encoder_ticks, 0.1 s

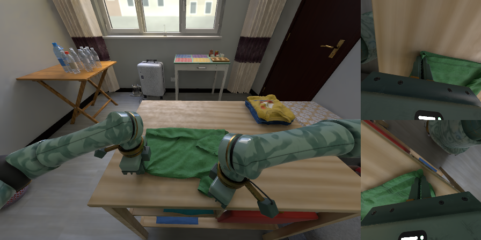R joints 106 38 -97 136 116 -104 83, 379 -122 14, 0 0 -100, -75 67 0, 5. L joints 81 37 -67 121 124 -134 38, 461 139 14, 1 0 -100, 100 1 1, 3. Torso joints 162. Base. Head 0 39. Camera 236 0 424, 78 0 -63, 0 -100 0
3256,2476,948,3594,3370,870,2990,5,2974,2464,1285,3424,3457,522,2479,3,162,0,0,2048,2048,2491

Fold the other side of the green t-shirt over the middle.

3256,2479,948,3595,3371,869,2983,2,2975,2464,1284,3421,3462,523,2478,3,162,0,0,2048,2048,2491
